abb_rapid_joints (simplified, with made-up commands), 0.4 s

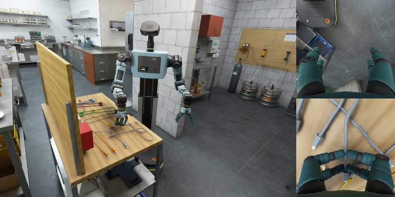R joints 22 8 -22 84 16 -100 33, 487 -162 872, 1 1 -100, 98 -20 1, 0, tips 19 -8 109, 19 8 109, -19 8 108, -19 -9 108. L joints -29 14 14 121 18 -95 -94, 272 340 834, 0 0 -100, 0 100 0, 112, tips 19 66 131, 19 -66 131, -19 -66 131, -19 66 131. Torso joints 814. Base. Camera 1507 61 1540, -92 -3 -39, -6 100 5
T_ROB_R: MoveAbsJ [22.0,8.3,-21.8,83.8,16.0,-100.4,32.7], v10, fine, tool0;
T_ROB_R: g_MoveTo 0.0;
T_ROB_R: Set_thumb [18.6,-7.5,108.8];
T_ROB_R: Set_index [18.6,8.5,108.6];
T_ROB_R: Set_middle [-18.6,8.4,108.2];
T_ROB_R: Set_ring [-18.6,-9.1,108.1];
T_ROB_L: MoveAbsJ [-28.8,13.9,13.5,121.1,18.4,-94.7,-94.1], v10, fine, tool0;
T_ROB_L: g_MoveTo 111.7;
T_ROB_L: Set_thumb [18.6,66.0,131.1];
T_ROB_L: Set_index [18.6,-66.1,131.1];
T_ROB_L: Set_middle [-18.6,-66.1,131.1];
T_ROB_L: Set_ring [-18.6,66.0,131.1];
Set_torso [814.4];
Set_base [0.0,0.0,0.0];

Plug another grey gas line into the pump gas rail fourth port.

T_ROB_R: MoveAbsJ [28.1,15.0,-28.1,106.2,26.6,-116.9,29.4], v300, fine, tool0;
T_ROB_R: g_MoveTo 0.2;
T_ROB_R: Set_thumb [18.6,7.5,95.3];
T_ROB_R: Set_index [18.6,-11.9,88.2];
T_ROB_R: Set_middle [-18.6,-11.5,88.7];
T_ROB_R: Set_ring [-18.6,11.0,88.1];
T_ROB_L: MoveAbsJ [-28.8,13.9,13.5,121.1,18.3,-94.7,-94.0], v10, fine, tool0;
T_ROB_L: Set_thumb [18.6,66.1,131.0];
T_ROB_L: Set_ring [-18.6,66.1,131.0];
Set_base [-0.1,-0.1,0.0];
